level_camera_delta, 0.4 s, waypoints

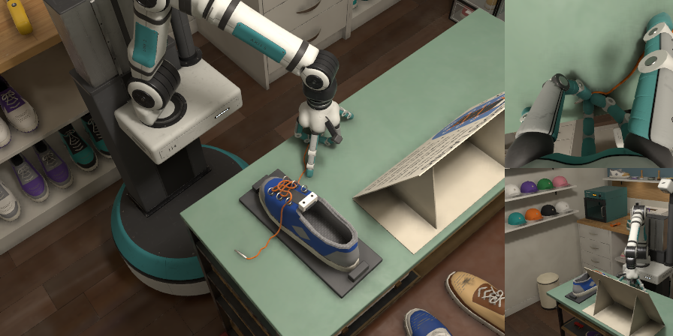R 78 1113 870, 1 100 0, -83 0 55, 3, tips 0 -8 133, 107 -34 135, 6 7 133, -7 8 133, -106 -34 135. Base. Camera 1114, -7 81 58, 100 8 0

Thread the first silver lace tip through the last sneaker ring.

R499494498500500501497t500504498i494502505m496496497r503496497l505501504 B500500500
